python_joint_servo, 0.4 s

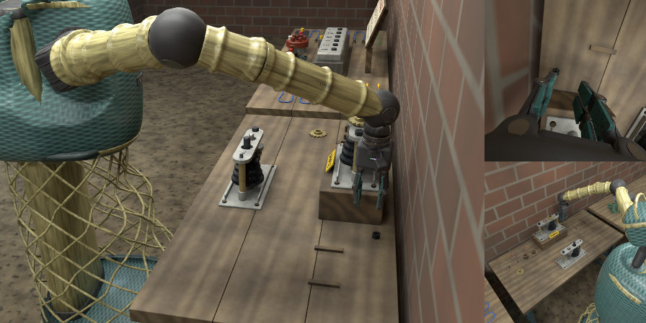R joints 115 42 40 78 -61 -65 -54, 863 -414 114, -2 1 -100, -97 25 3, 42. Torso joints 647. Base. Camera 663 -1577 784, -8 89 -44, 100 8 -3
arm.servo_j([2.004, 0.730, 0.705, 1.363, -1.073, -1.137, -0.946])
arm.gripper.move(0.042)
torso.move(0.647)
base.move(0.000, 0.000, 0.000)

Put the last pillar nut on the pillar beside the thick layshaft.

arm.servo_j([1.888, 0.699, 0.722, 1.262, -1.083, -1.078, -1.088])
arm.gripper.move(0.043)
